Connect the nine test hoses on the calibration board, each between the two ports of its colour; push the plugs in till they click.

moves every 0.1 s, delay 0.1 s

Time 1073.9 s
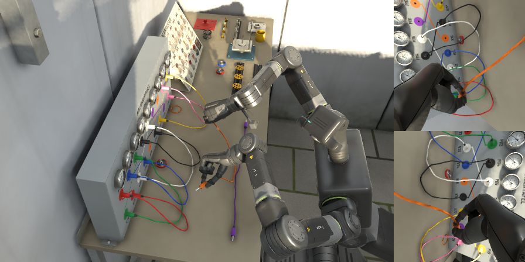C545 R511763527472574560413507451002t513534625i517558626m506545563r490543556l478542551e593726574 L506763447452572449560484422003t513466624i516442625m507455563r490457556l478458551e557728376

hold
hold
hold
hold
hold
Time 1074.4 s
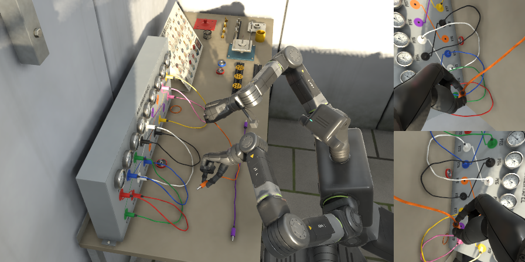C545 R511763527472575560413507451002t513534625i517558626m506545563r490543556l478542551e592726574 L506763447452572449560484422003t513466624i516442625m507455563r490457556l478458551e557729376

R502499500
Rt504514496i501486495
R501499500
hold
R501498500
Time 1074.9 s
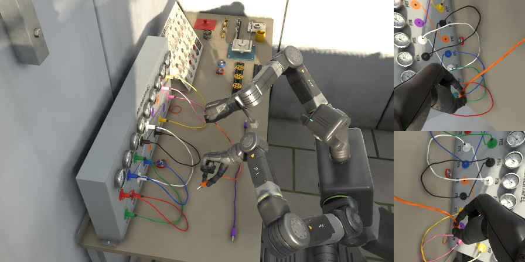C545 R512763527471575560413507451002t513534625i517558626m506545563r490543556l478542551e592726574 L506763448452572449560484422003t513466624i516442625m507455563r490457556l478458551e557729376

hold
hold
hold
hold
hold
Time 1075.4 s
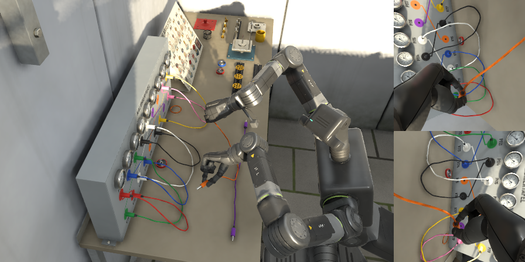C545 R512763527471575560413506451002t514534625i516558626m506545563r490543556l478542551e593726574 L506763448452572449560484422003t513466624i516442625m507455563r490457556l478458551e557729376

hold
hold
R499497502500498501500 L501499508500502500500
R496496504499495502500 L500499518501505501500
R491493508498490503500 L499500534501510501500
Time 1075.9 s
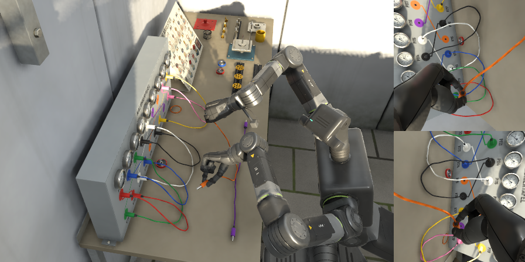C545 R512763527471574560414506450002t514534625i516558626m506545563r490543556l478542551e593726574 L506763448452572449560484421003t513466624i516442625m507455563r490457556l478458551e557729377

R487492511497486503500 L499500546501514502500
R483490514497483503500 L498500556502517502500e486500531
R482489515497482504500 L498500559502518502500e487500533
R482488515497481505500t503517494i502483493 L497501559502518502500t503483494i503516494e486504534
R483488515497481505500t504520493i503480492 L498501559502518502500t503480493i503519493e486507535
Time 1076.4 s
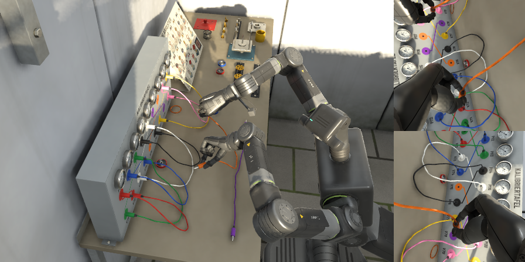C545 R504759532455575548427500432002t514534625i516558626m506545563r490543556l478542551e596733582 L505763471440571463541487409003t513466624i516442625m507455563r490457556l478458551e551729389

R482489515497482505500t504523491i504478490 L497501559503518502500t504478492i504521491e486510535
R482489514497482505500t504525490i505476489 L496500557503518502500t504476490i505524489e488510535
R482489514498482505500t505527488i505473487 L490502552503519502500t504473489i505526488e488514531
R482489513498482506500t504525490i504476489 L483505545502518503500t504472488i505527487
R483490512499482507500t505527489i505473487 L469510533502518504500
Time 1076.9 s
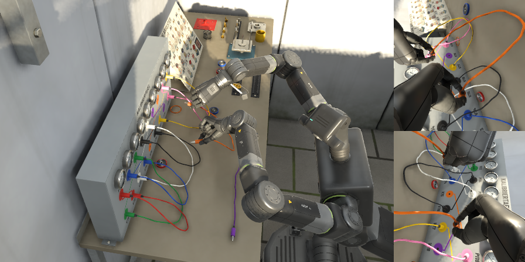C545 R494754539437573528451491413002t513534624i516557625m506545563r490543556l478542551e597742588 L502764500431571485512491401002t513466624i516442625m507455563r490457556l478458551e545732406

R483491511500482507500t504525490i504475488 L458514522502517505500
R483492509500484507500t505527489i504473487 L451518513502515505500
R482495506500487506500t505525490i503475488 L452519509501512505500e489531512
R480498503500491505500t505517494i502483493m500500499 L459520506501509504500e491526515
R479502501t505513496i502487495 L467519503t507473488
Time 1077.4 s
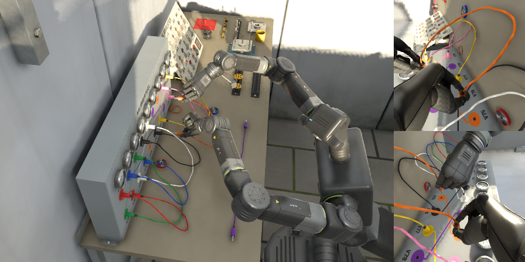C545 R485751544425566508478486404001t512534624i517557625m506545563r490543556l478542551e592750588 L483771513425566506487493401001t511465624i517442626m507455563r490457556l478458551e539746414

R480504498501498501500 L474518495500502501500
R482504496i500486495 L478515487t507480493i502521491
R486502496 L482511478t504487496i501514495
R490501497 L486508474
R493501498 L491505477i491510496
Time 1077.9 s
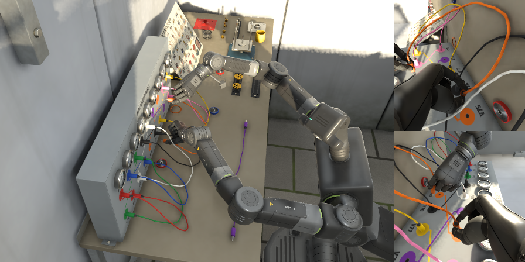C545 R475753544423564505483486403002t515534624i516558626m506545562r490543556l478542551e584751583 L469780511424564509482493402000t510462623i527445625m507455563r490457556l478458551e537755415

R496500498 L494503484t507488497i498514495
R498499499
Rt501514496m500500501 L500499496
hold
hold
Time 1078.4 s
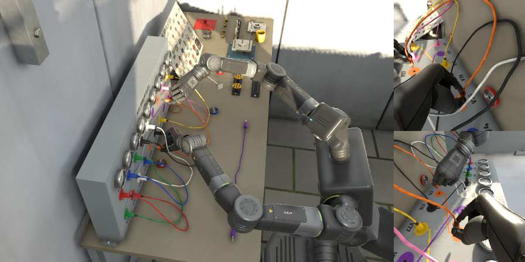C545 R473753544423564505482486403002t515534625i516558626m506545562r490543556l478542551e582752581 L466782504424564509482493402003t512466624i516442626m507455563r490457556l478458551e536757411

L501499499
hold
hold
R501498497
hold
hold
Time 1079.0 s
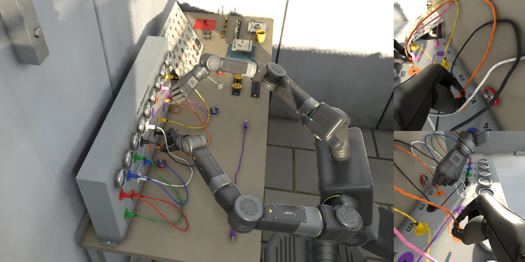C545 R473753543423564505482486403003t514533625i516558626m507545563r490543556l478542551e582752581 L466782504424564509482493402003t512466624i516442626m507455563r490457556l478458551e536757411

hold
R500498499 L500498500
R499497499500499499500 L498498500500499499500
R496497499499498498500 L496498501500498499500
R495498499 L495498501500498499500
R494499500500499499500t501514496e492497491 L494498500
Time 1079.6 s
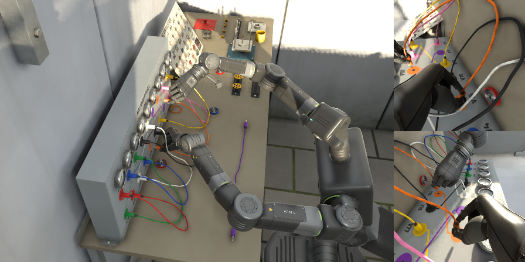C545 R471753543424565503484486402003t514533625i516558626m507545563r490543556l478542551e580751579 L464782505425565508484493402003t513466624i516442626m507455563r490457556l478458551e536757412

R493498500 L493498500e500501509
R493498501 L493499500
R493498501 L493498499
R493500502 L493500498
R492500502 L492500498
